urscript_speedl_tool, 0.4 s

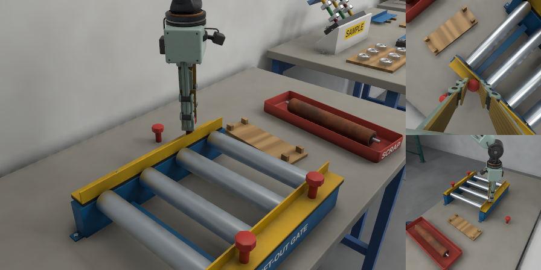R -37 461 867, 1 100 0, -10 0 -99, 33. Base. Camera 611, 0 51 86, 100 1 0

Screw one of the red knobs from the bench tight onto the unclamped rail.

speedl(in_tool([0.001, 0.000, -0.002, 0.00, 0.00, -0.55]), a=5)
rq_move(187)
set_base([0.000, 0.000, 0.000])
